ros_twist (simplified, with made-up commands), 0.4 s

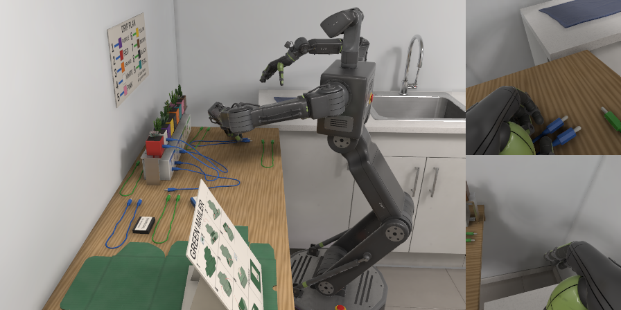R 431 -300 198, 11 41 -90, 96 -27 0, 96, tips 15 -12 123, 21 106 124, 4 106 125, -13 107 122, -28 104 102. L 460 24 4, -40 -15 -90, -35 94 0, 9, tips 18 -30 106, 18 -64 108, 6 -43 74, -10 -40 66, -21 -39 59. Base. Camera -237 1729 764, 36 -84 -41, -92 -39 -1

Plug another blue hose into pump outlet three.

right_twist: {linear: {x: 0.000, y: 0.001, z: 0.001}, angular: {x: 0.00, y: 0.00, z: 0.00}}
right_gripper: {position: 0.096}
right_thumb: {thumb_x: 0.000, thumb_y: 0.000, thumb_z: 0.000}
right_index: {index_x: 0.000, index_y: 0.000, index_z: 0.000}
right_middle: {middle_x: 0.000, middle_y: 0.000, middle_z: 0.000}
right_ring: {ring_x: 0.000, ring_y: 0.000, ring_z: 0.000}
right_little: {little_x: 0.000, little_y: 0.000, little_z: 0.000}
left_twist: {linear: {x: -0.032, y: -0.020, z: -0.017}, angular: {x: 0.00, y: 0.00, z: 0.00}}
left_gripper: {position: 0.009}
left_thumb: {thumb_x: 0.000, thumb_y: 0.000, thumb_z: 0.000}
left_index: {index_x: 0.000, index_y: 0.000, index_z: 0.000}
left_middle: {middle_x: 0.000, middle_y: 0.000, middle_z: 0.000}
left_ring: {ring_x: 0.000, ring_y: 0.000, ring_z: 0.000}
left_little: {little_x: 0.000, little_y: 0.000, little_z: 0.000}
cmd_vel: {linear: {x: 0.000, y: 0.000}, angular: {z: 0.000}}
